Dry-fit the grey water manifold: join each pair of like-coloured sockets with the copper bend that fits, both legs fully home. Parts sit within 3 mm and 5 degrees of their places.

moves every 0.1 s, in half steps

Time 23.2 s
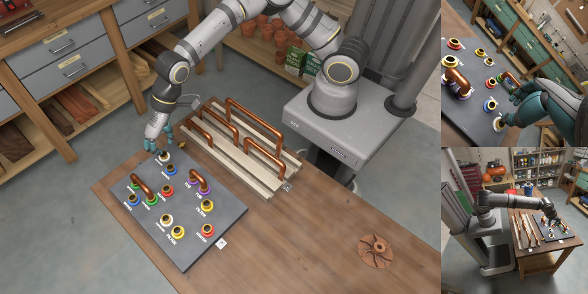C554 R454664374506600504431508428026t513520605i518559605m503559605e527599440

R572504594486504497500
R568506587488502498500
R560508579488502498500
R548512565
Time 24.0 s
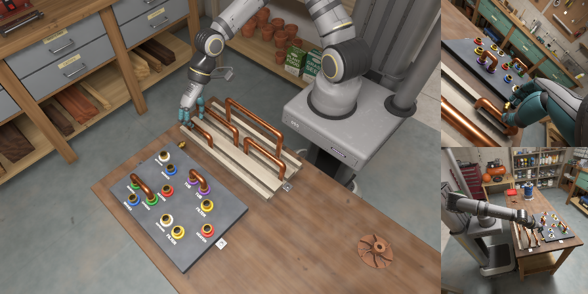C554 R472668397507600493429500430026t513520605i518559605m503559605e547597461

hold
hold
hold
R497512499
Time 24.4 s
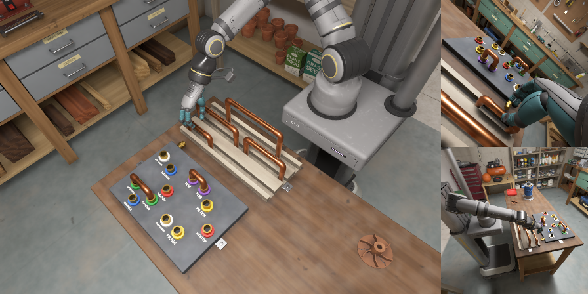C554 R472669398507599493429500430026t513520605i518559605m503559605e547597462

R497526499
R497536499
R499538498
R499532498
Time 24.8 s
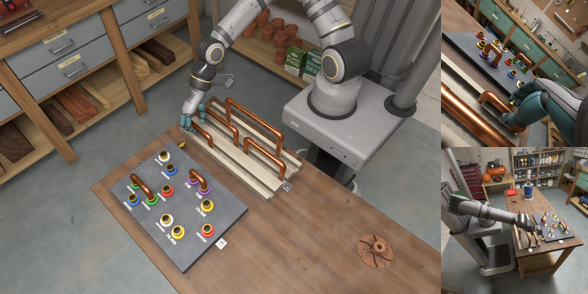C554 R472675398507599493429500430026t513520605i518559605m503559605e545599462

R499524498
R499514498
hold
hold
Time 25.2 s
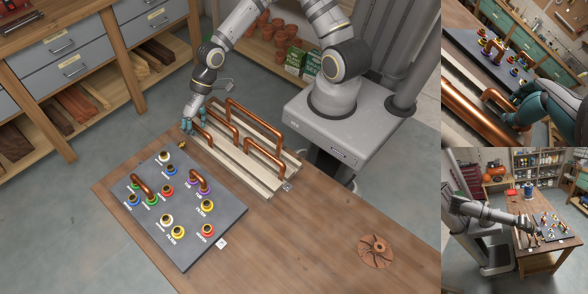C554 R472678398507599493429500430026t513520605i518559605m503559605e544599462

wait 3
R497498499
hold
hold
R499500498
hold
hold
Rt501509500i500490500m500490500
hold
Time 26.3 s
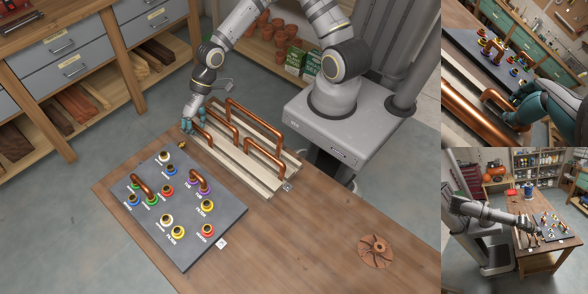C554 R472678398507599493429500430023t513522605i518557606m503557605e544599461

hold
Rt500505500
Rt500509498i500495499m500496499
Rt500512497i499493498m500494499
Rt501514495i499492497m500493498
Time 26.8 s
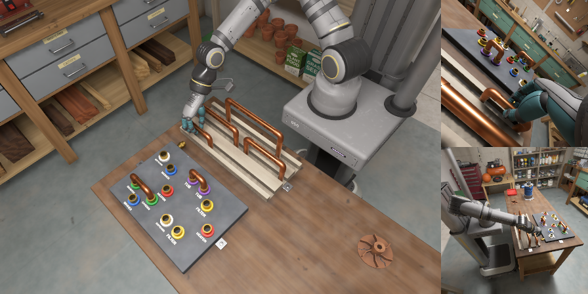C554 R472678398507599493429500430011t513527605i518550606m503550606e544599461

Rt501516494i499491497m500492497
Rt501517493i500490496m501492496
Rt501519493i500489496m501492495
hold
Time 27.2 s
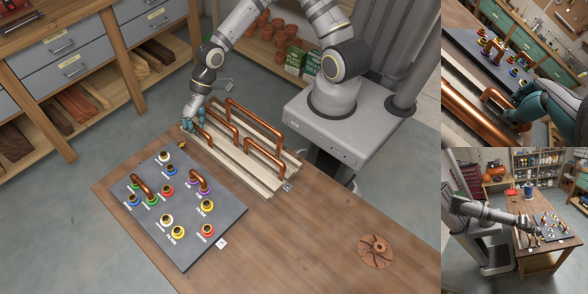C554 R472678398507599493429500430010t513527605i518549605m504549606e544599461

hold
R499480498
R499460498499502498500
R500434500499512498500
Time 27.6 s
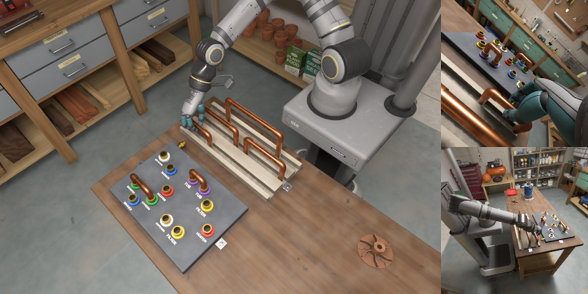C554 R472674397508599493428500431010t513527605i518549605m504549605e545598461

R499416498500522500500
R500406489500532500500
R499408477500538500500
R499426455500542500500
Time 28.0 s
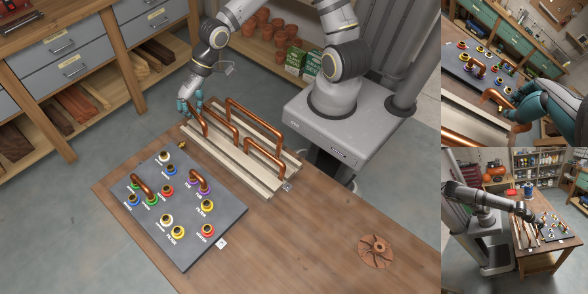C554 R472659396506599491417500444010t513527605i518549605m504549605e553588454

R498446436500544500500
R499470423500544500500
R498486421500544500500
R498496421500542500500
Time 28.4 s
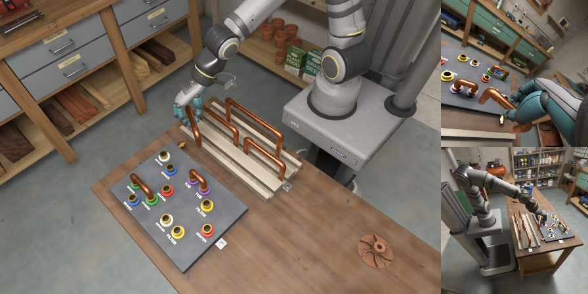C554 R471652383504599490405501469010t513527605i518549605m504549605e558577434

R497496424500542500500
R497496424500542500500
R497496424500544500500
R497498424499544503500
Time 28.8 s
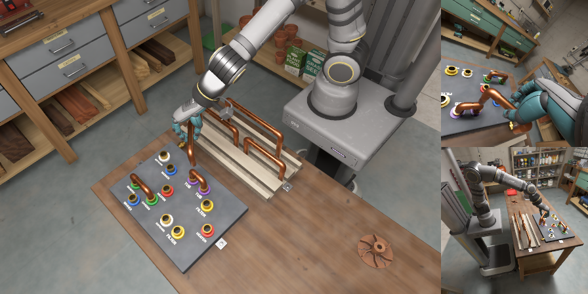C554 R471651368501599490400501499010t513527605i518549605m504549605e556576421

R498500421499544503500
R498500421501544502500e427530475
R498500421500544500500e416542474
R497498419498544501500e414552464
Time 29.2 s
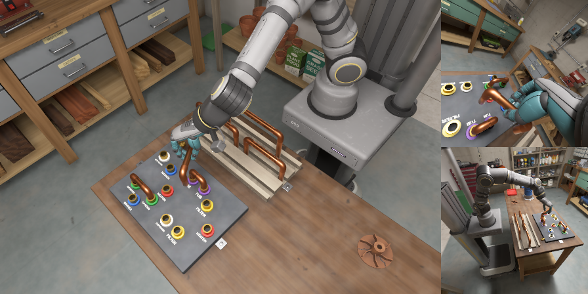C554 R471651353498599490404500527010t513527605i518549605m504549605e543581416

R497500417498544501500e421562448
R498504415500544500500e425574431
R498512415500542500500e435582419
R499526423501540502500e448588413
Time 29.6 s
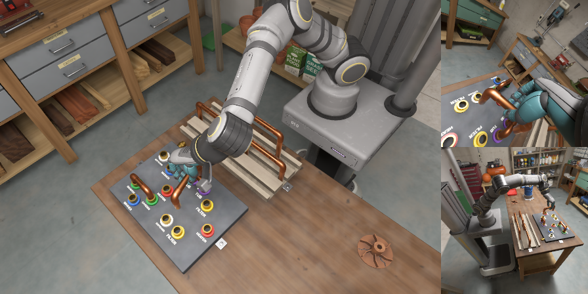C554 R470652338495599491415500552010t513527605i518549605m504549605e529594404

R499542434501538502500e464590415
R501556454501532502500e475580432
R500558474500526500500
R500546489500516500500
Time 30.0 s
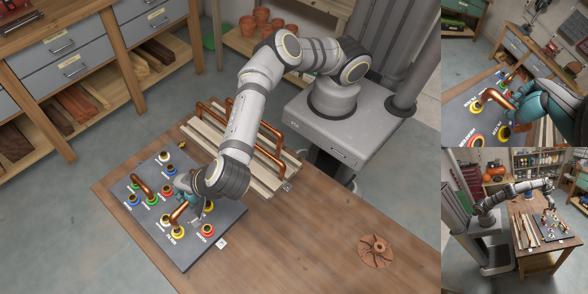C554 R470661330493599493426500567010t513527605i518549605m504549605e524609391

R499532498498510501500
R500516500
R499508503
hold
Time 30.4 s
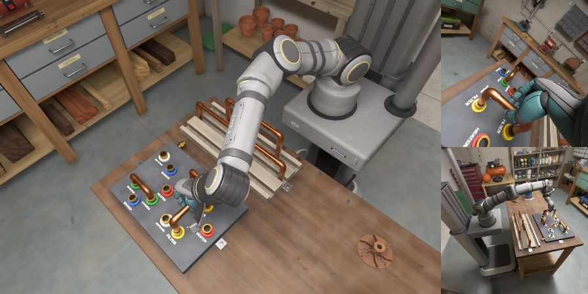C554 R470666329492599492429500570010t513527605i518549605m504549605e523611389

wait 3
R500498500
R501500502
R501506504499502503500
R501508504498502505500
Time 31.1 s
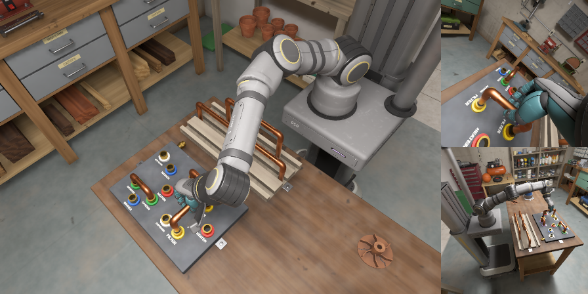C554 R470667330491599492429499570010t513527605i518549605m504549605e523611389

R501508504
R501506504
R501506502501500502500
R501510502
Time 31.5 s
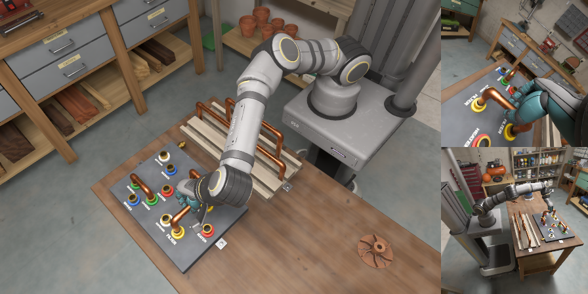C554 R471668330489599492429498571010t513527605i518549605m504549605e523611390

R500514500
R500518500
R500518500
R500518500
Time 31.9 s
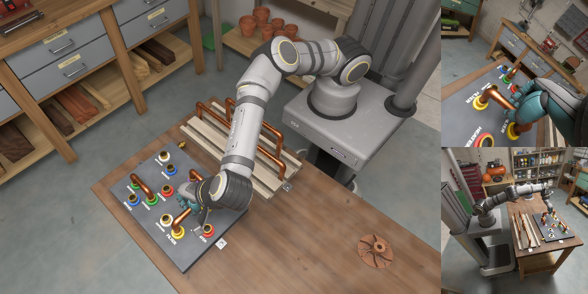C554 R471672330489599492429498571010t513527605i518549605m504549605e523612390

R499516503
R499512503
hold
R500502500
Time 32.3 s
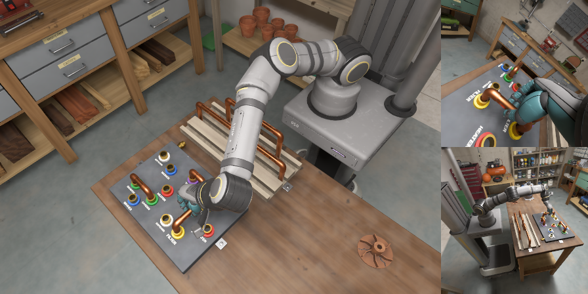C554 R470674330489599492429498571010t513527605i518549605m504549605e522613390

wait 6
R501498502
hold
hold
hold
Rt499502500i499500500m500500501
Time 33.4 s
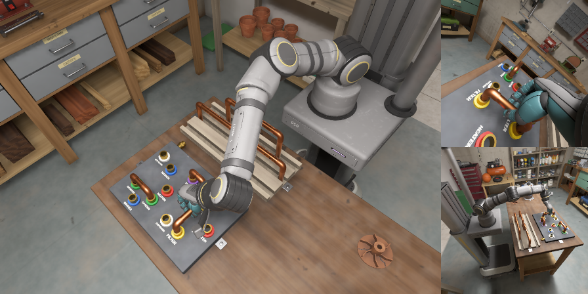C554 R471674330489599492429498571010t513527605i518549605m504549605e522613390

Rt499500500i500499500m500499500
Rt500499500i500501500m500501500
Rt500499499i500501499m500501499
Rt500499499i500502499m500502499
R499498503t500498500i500503500m500503500
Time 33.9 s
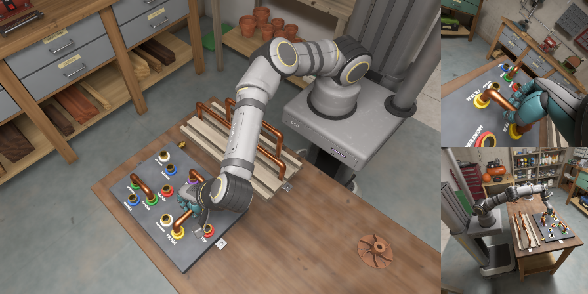C554 R471674330489599492429498571015t513524605i518552605m504551605e522613390

R501486502t500494500i500508500m500507500
R501474502499498498500t500495500
R507462508499490496500t500497500i500504500m500505500
R517458515498480494500
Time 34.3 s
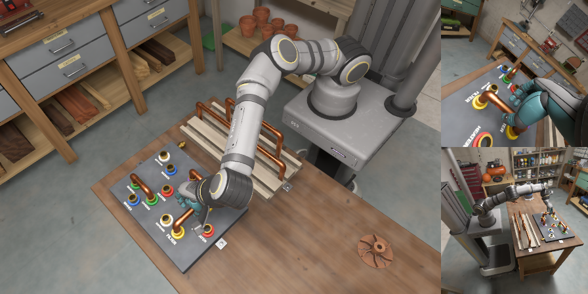C554 R471671330490599491429499570026t513520605i518558605m504557605e522611391

R530460527499468492500
R540468536498462490500
R544478540497460488500
R544486538497458486500
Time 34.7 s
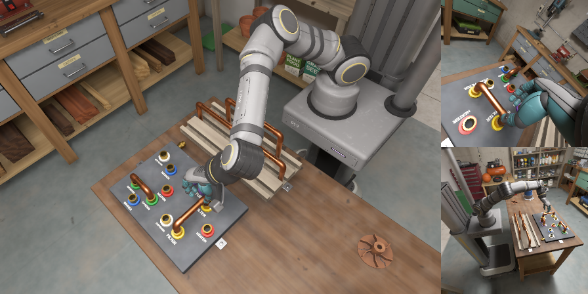C554 R478664336498599488414504552027t513519605i518559605m504559605e523601404

R541490537498458486500
R540492536498458486500
R539494534499458487500
R537494533497458488500
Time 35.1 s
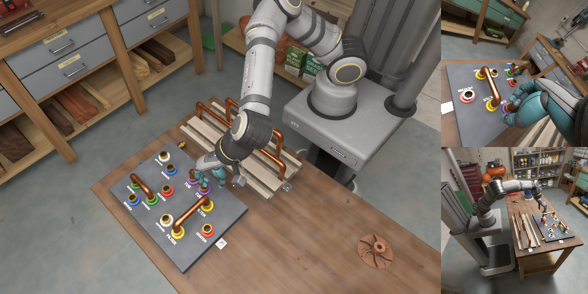C554 R486663343509599488404512527027t513519605i518559605m504559605e526595418

R537494533497458488500
R537494533497458486500
R536494531498458486500
R536496531498458486500e502516564
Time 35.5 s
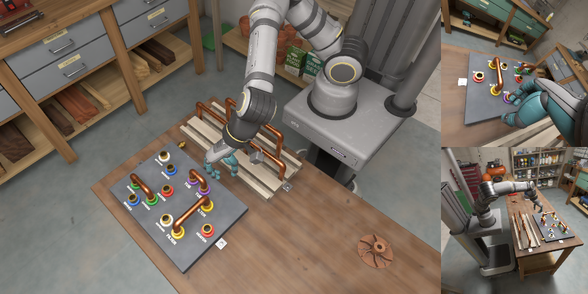C554 R493662349520598491402520500027t513519605i518559605m504559605e528594430

R536494531499458487500e500522565
R537494533497458488500
R537494533497458488500
R539496532497458486500
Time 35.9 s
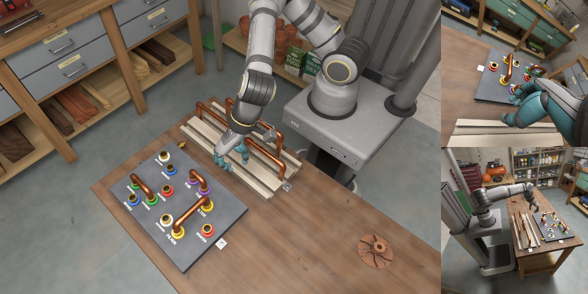C554 R501661355529596496407527474027t513519605i518559605m504559605e529598442

R539496534498458486500
R542496535499458487500
R545498536499460487500e502540549
R544500534497464488500e503540544
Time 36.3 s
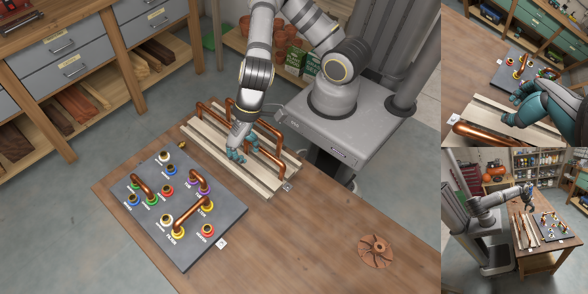C554 R509660362536593504420533450027t513519605i518559605m504559605e530604451

R538504530498470490500e502536538
R532508526499476492500e505528528
R523512519500482494500e501524519
R513512510500488496500
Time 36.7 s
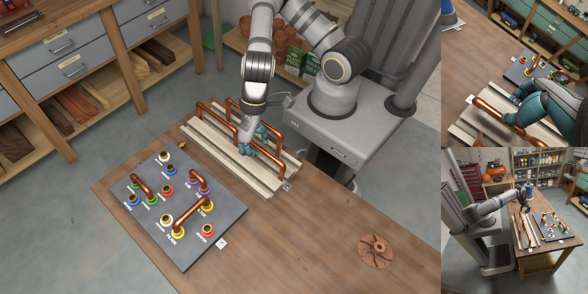C554 R515661367540591509431536438027t513519605i518559605m504559605e530610458

R506510504
hold
hold
hold
R498500501500498500500
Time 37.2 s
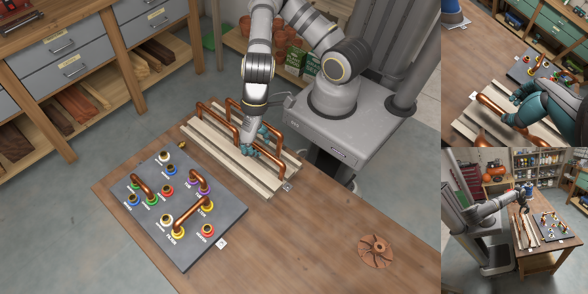C554 R516663368541591511433537435027t513519605i518559605m504559605e530611458

hold
R501506502
R503518503
R507528506
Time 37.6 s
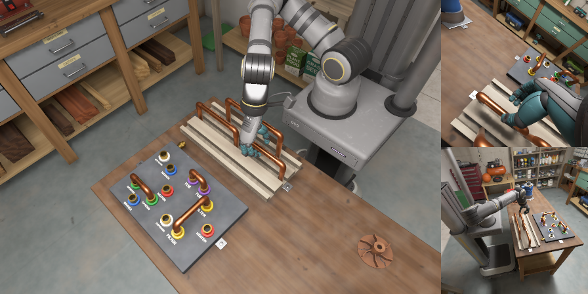C554 R516664368540591511434537435027t513519605i518559605m504559605e530611459

R507534508
R507532508e510492504
R507526508501500497500e512484502
R504518505e511484500
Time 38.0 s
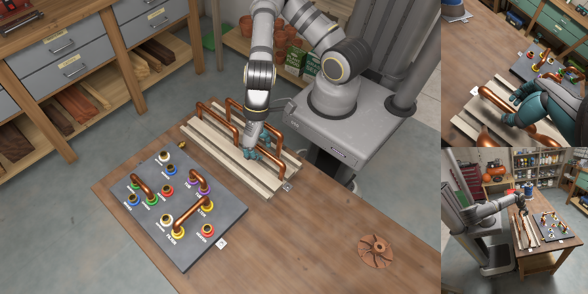C554 R518669369540591511434537435027t513519605i518559605m504559605e532610460

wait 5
R499500498
hold
hold
hold
Rt501510500i500490500m500490500
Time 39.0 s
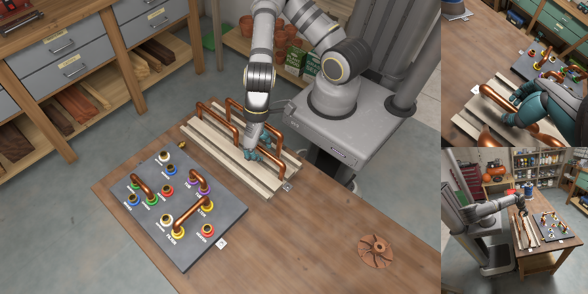C554 R518671370541590511434538435027t513519605i518559605m504559605e532609459

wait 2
Rt500505500
Rt500509498i499495499m500496499
Rt500512497i499493499m500495499
Rt501515495i499492497m500493498
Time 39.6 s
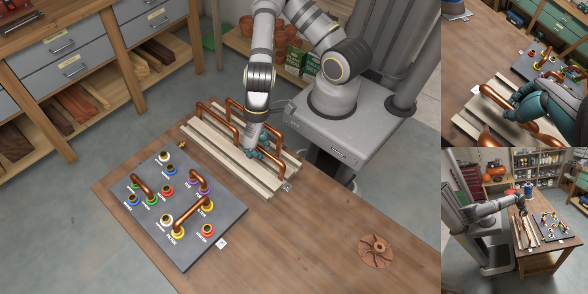C554 R518671370541590511434538435011t513527605i518551606m503550606e532609459

Rt501517494i499490496m500492497
Rt501517493m500492496
Rt501518493i499489495m500492495
hold
hold
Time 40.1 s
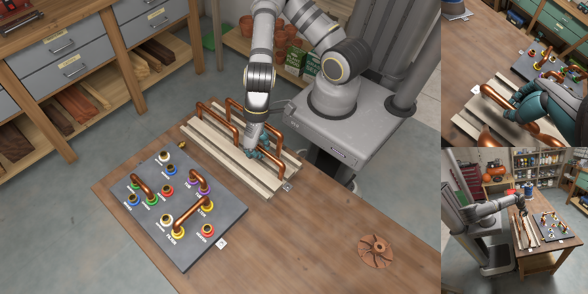C554 R518671370541590511435538435010t513527605i516550605m502549605e532609459

hold
R499480498
R497460499500502500500
R498432501500510500500
R496412501500520500500e520476503
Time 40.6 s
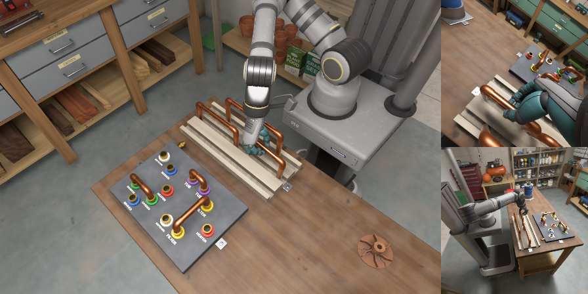C554 R518667370541590511434538435010t513527605i516550605m502549605e534608459

R494392500500530500500e523470499
R484384498500538500500e523464493
R461398494500542500500e518460480
R435424489500544500500e506460467
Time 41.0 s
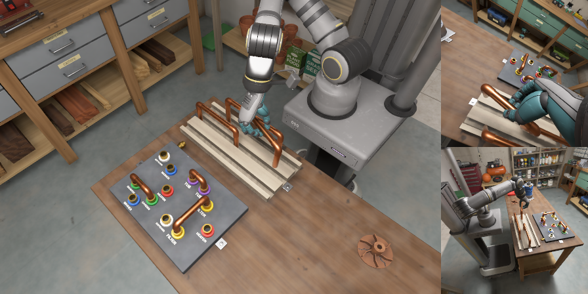C554 R515645369542591501421538452010t513527605i516550605m502549605e538601458

R415456487500544500500e497466460
R404478487500544500500e490470454
R403492485500544500500e485476452
R403498485500544500500e482482449
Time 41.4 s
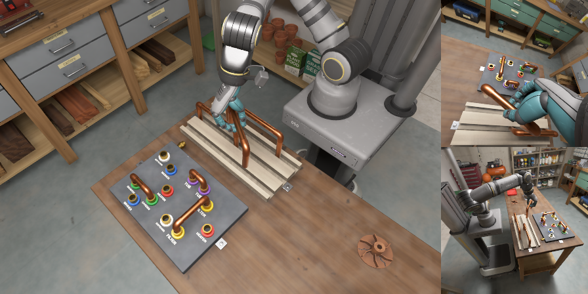C554 R499639366542590489411538476010t513527605i516550605m502549605e536596450

R405502484501544502500e479486448
R406502486501544502500e476492447
R408502485501544502500e474496446
R408502485501546502500e470502443
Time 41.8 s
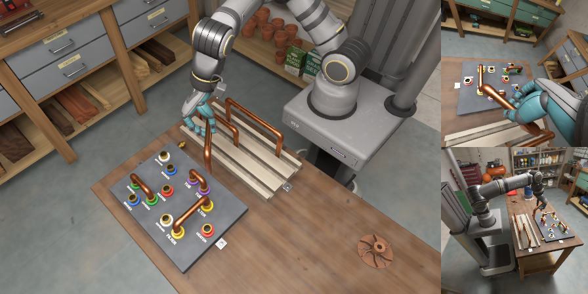C554 R481639363537590478408538502010t513527605i516550605m502549605e532594441

R408502485501546502500
R405502484501544502500
R403502485500544500500
R401504484500544500500
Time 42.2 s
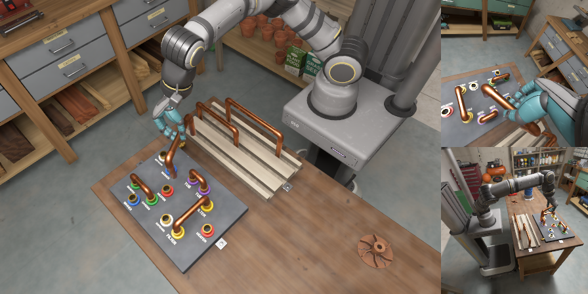C554 R464639360529590469412538528010t513527605i516550605m502549605e526597429

R398510483501544502500
R398522483501544502500
R414548485501542502500
R435574488501538502500
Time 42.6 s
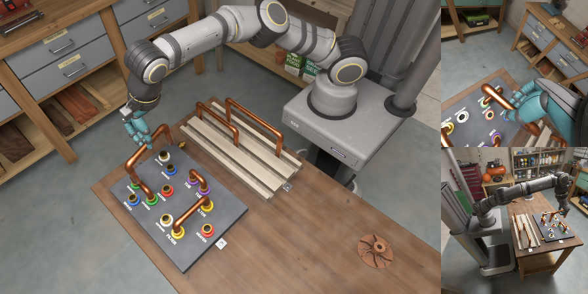C554 R448641357521590462422539549010t513527605i516550605m502549605e518606412

R463582493501530502500
R484576498501524502500
R498556501501516502500
R501536502
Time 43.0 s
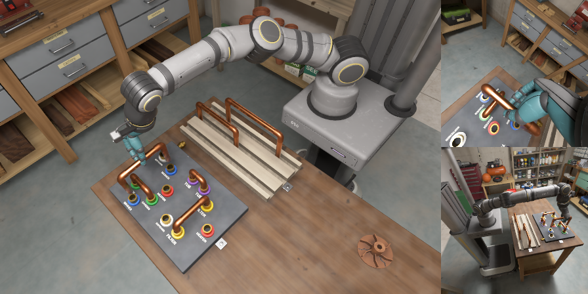C554 R441656356513591459433538563010t513527605i516550605m502549605e516612409

R500520500500504500500
hold
hold
hold
